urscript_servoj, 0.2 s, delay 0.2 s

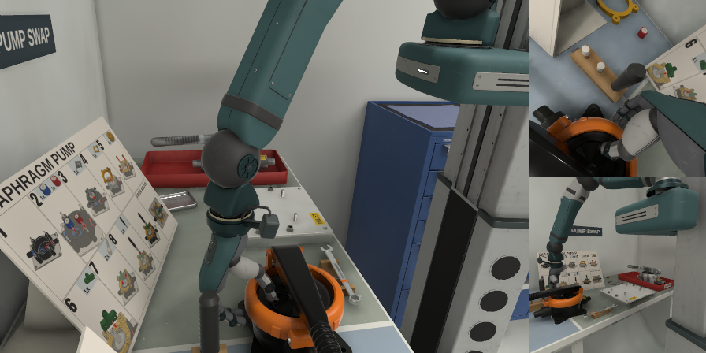R joints -39 75 76 30 25, 447 349 74, -59 -14 -80, 78 19 -60, 44, tips 15 18 125, 21 76 126, 4 76 125. Torso joints 863. Base. Camera 455 801 478, -3 -92 -39, -100 2 4
servoj([-0.6806, 1.3057, 1.3205, 0.5160, 0.4426])
rq_move(139)
set_thumb([0.015, 0.018, 0.125])
set_index([0.021, 0.076, 0.126])
set_middle([0.004, 0.076, 0.125])
set_torso([0.863])
set_base([0.000, 0.000, 0.0000])

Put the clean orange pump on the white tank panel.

servoj([-0.6810, 1.3066, 1.3194, 0.5161, 0.4429])
rq_move(178)
set_thumb([0.015, 0.026, 0.125])
set_index([0.021, 0.067, 0.126])
set_middle([0.004, 0.068, 0.125])
set_base([0.000, 0.000, -0.0002])
